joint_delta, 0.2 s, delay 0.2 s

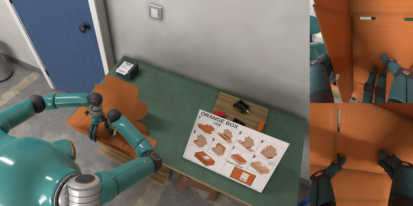R joints 61 35 -57 100 -129 86 143, 465 -61 21, 19 9 -98, -28 96 3, 79, tips 0 -48 146, 12 48 147, -12 48 147. L joints 66 29 -56 88 -106 97 65, 403 37 34, -25 -8 -96, 97 -2 -25, 98, tips 0 57 145, 12 -58 146, -12 -58 147. Torso joints 467. Base. Camera -62 -530 1161, 56 27 -79, 44 -90 1

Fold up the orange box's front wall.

R525636541634630478261510t500494500i500505500m500504500 L499493498480508499483504t500505500i500501500m500501500 B500500500
